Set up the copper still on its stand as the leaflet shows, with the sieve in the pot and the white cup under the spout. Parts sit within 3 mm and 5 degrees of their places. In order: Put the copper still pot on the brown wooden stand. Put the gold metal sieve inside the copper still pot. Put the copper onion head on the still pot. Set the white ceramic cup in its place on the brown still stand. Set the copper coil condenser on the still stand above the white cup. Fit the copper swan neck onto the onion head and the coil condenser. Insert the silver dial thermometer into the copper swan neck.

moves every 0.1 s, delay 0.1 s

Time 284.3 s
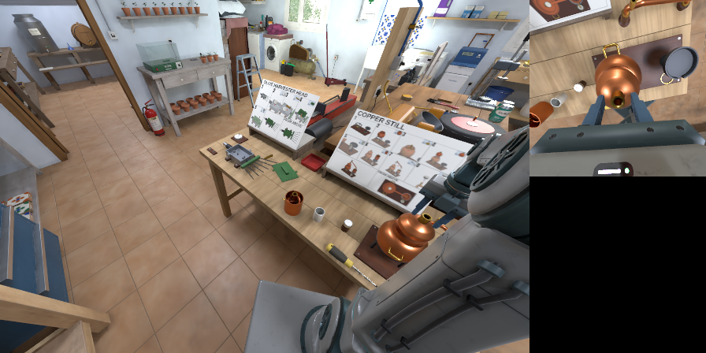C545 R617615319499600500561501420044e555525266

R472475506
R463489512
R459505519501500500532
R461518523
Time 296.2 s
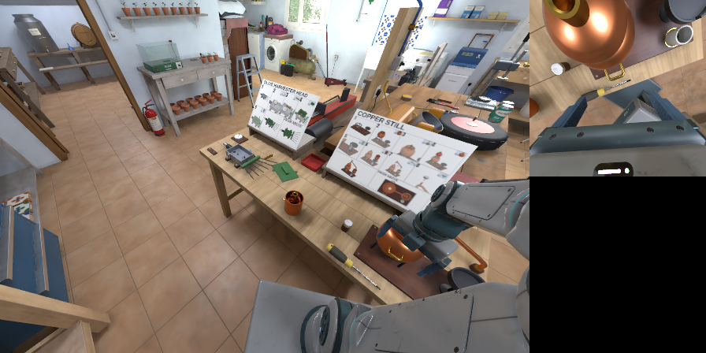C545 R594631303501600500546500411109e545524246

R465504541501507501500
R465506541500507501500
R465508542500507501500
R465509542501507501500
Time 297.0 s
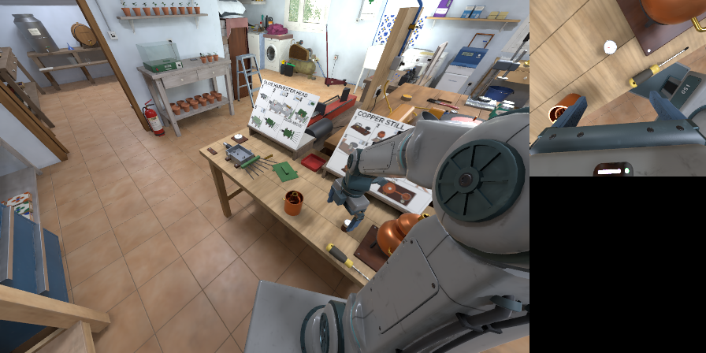C545 R563636337500600500527500404109e548525267

R463508539500506501500
R463508539501505501500
R464508538501504500500
R465508537501504500500
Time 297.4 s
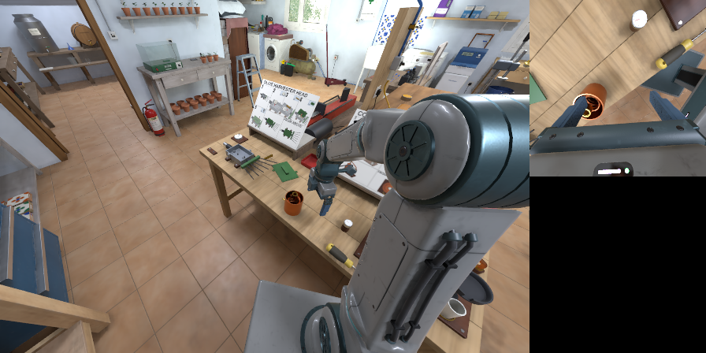C545 R547639354500600500518500402109e546528282

R466509535501504500500
R472508527500503500500
R480506518500502501500
R490503509
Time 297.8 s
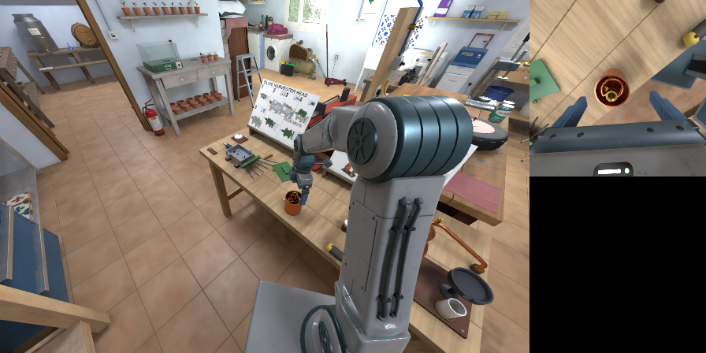C545 R534643367500600499513499401109e542533295

R497501503501500500500
hold
hold
hold
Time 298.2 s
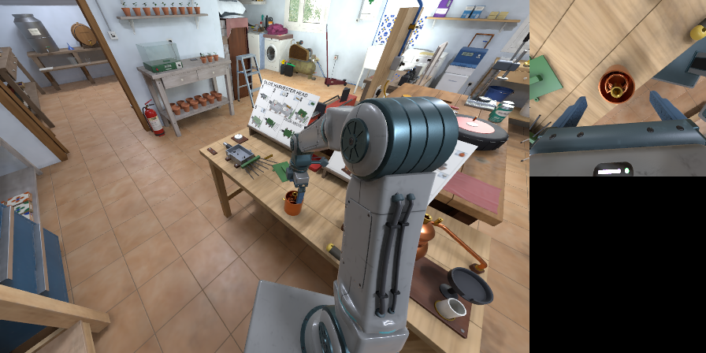C545 R532643369500600500513500401109e541534297

hold
R501507500
R502516501
R502523501
R501525501
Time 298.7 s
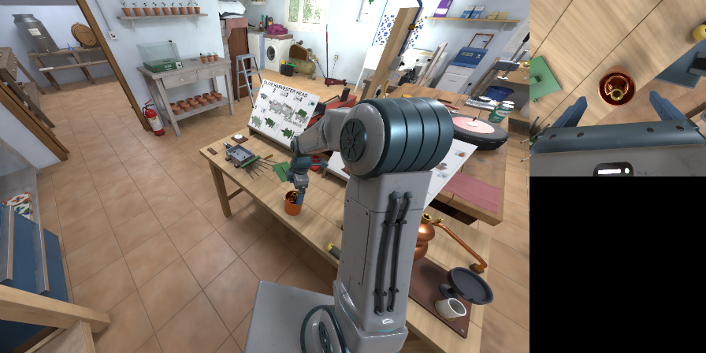C545 R532647369500600500513500401109e541535299

R500525500
R500525500
R500521500
R500516500
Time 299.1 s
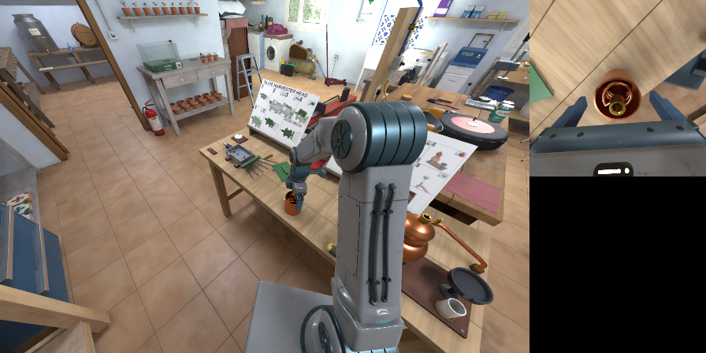C545 R532658370500600500513500401109e540539306

R500509499
hold
hold
hold
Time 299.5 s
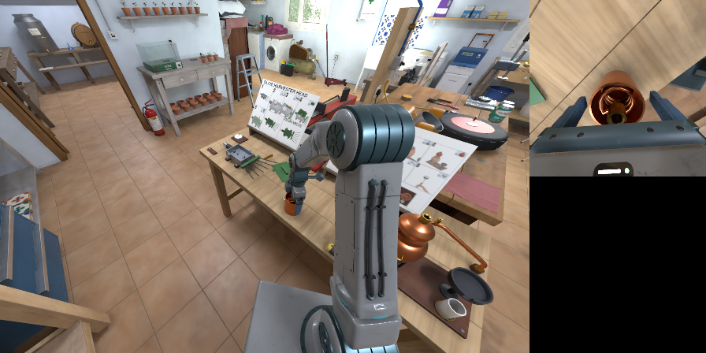C545 R532662369500600500513500401109e540541308

R500499501500500500460
R500499500500500500460
R500500500500500500460
R500500500500500500490
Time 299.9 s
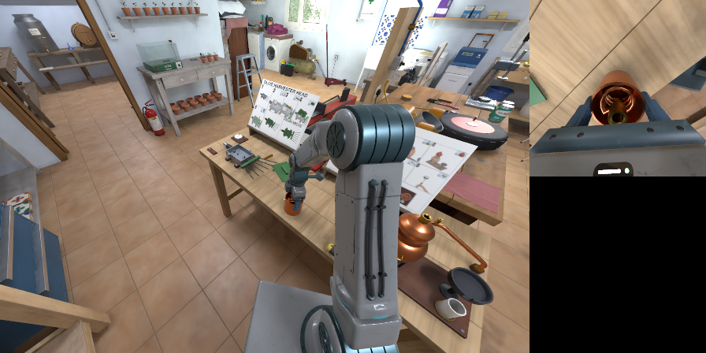C545 R532662370500600500513500401078e540541308

R500500500500500500490
R500500500500500500490
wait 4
R502492499
R505483496500498500500
R512471491500495500500
R519463486500493500500
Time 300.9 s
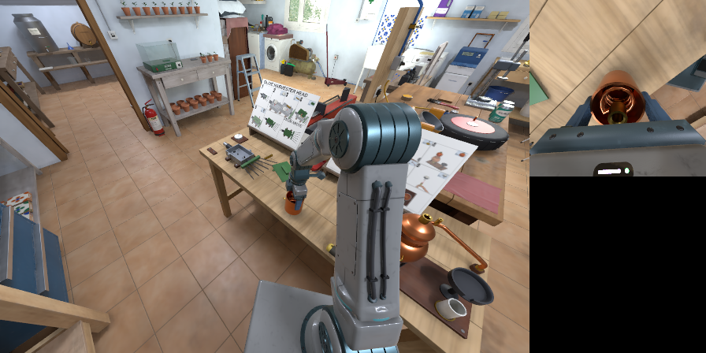C545 R533659369500600500514500401079e541539305

R525459482499491500500
R529459480499489500500
R532460478500488500500
R533462476500487500500
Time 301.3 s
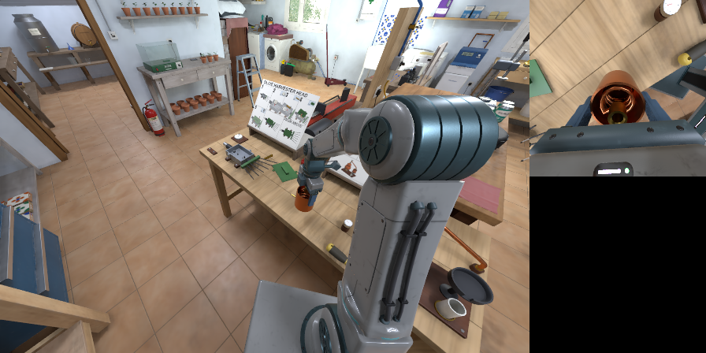C545 R544642362500600500527500404079e545531291

R534464475500487500500
R534465474499486500500
R534466471499485500500
R534468470500484500500
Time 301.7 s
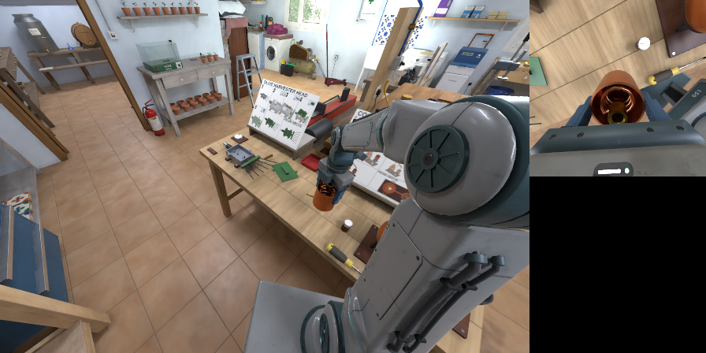C545 R558626351500600500546500411079e548526274

R534469468500483500500
R534471467499482500500
R533473465499482500500
R532475464500482500500
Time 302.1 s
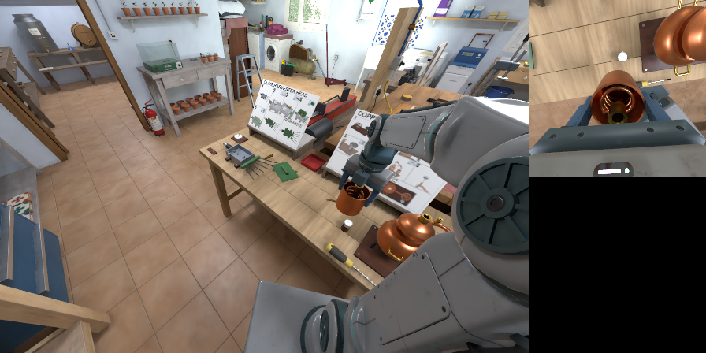C545 R573613337499600500567501426079e547524259

R531478462500481500500
R530480462500481499500
R531483461500482499500
R532486460499482500500
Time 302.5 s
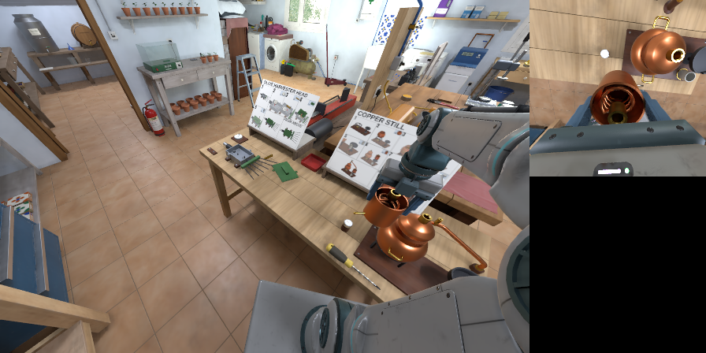C545 R587603321500600501585501448079e544524247

R534490459499481500500
R537495460500482500500
R539501461500483500500
R541507464499483500500
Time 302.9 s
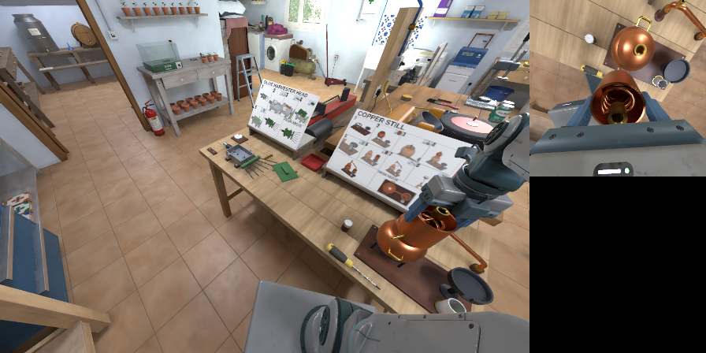C545 R602599303499600501596501473079e542525240

R543514470499484500500
R544521476500485499500
R544527483500486499500
R544531487499487499500
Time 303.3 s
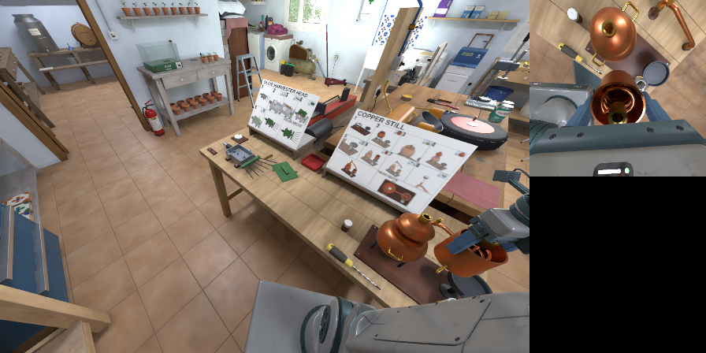C545 R620605290499600501600501498079e547524247

R543534492499487499500
R542535495500488500500
R539535497500490500500
R535534499500491499500
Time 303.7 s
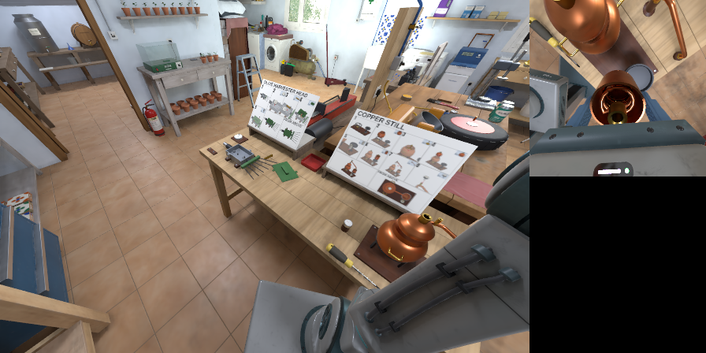C545 R638620286498600500598502517079e560526267

R527527500500493499500
R518519500500495499500
R509510500
R502503501
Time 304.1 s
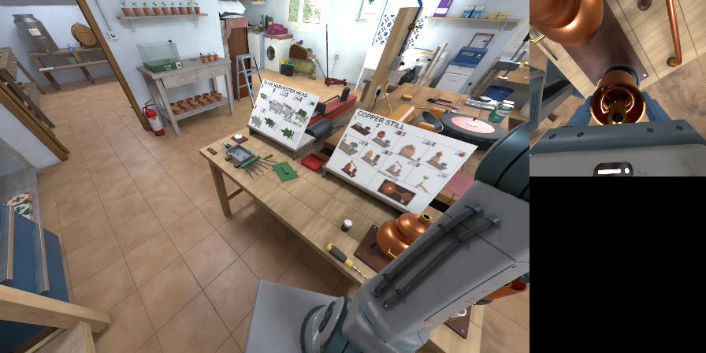C545 R650632285499600500596501528079e573532279

hold
hold
hold
R501501501
R502503502
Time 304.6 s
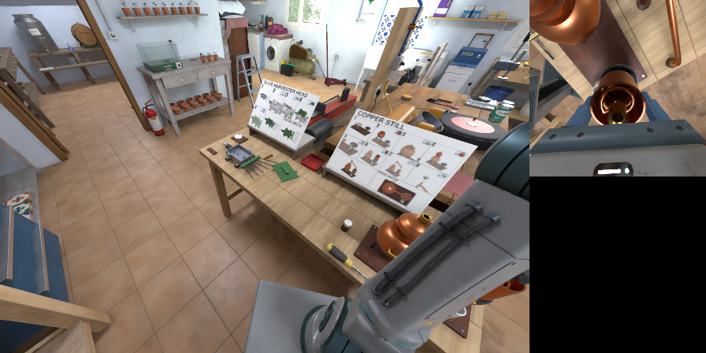C545 R651633285499600500596500528079e574532279

R501505502
R500505500
R500504500
R500504500
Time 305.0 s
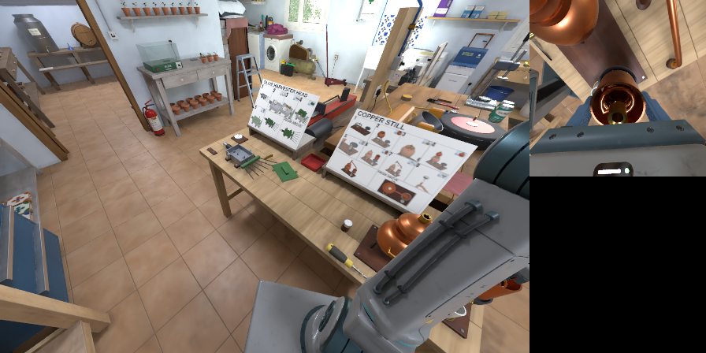C545 R651635286499600500596501528079e575533280

R500505500
R500505500
R500504500
R499504500
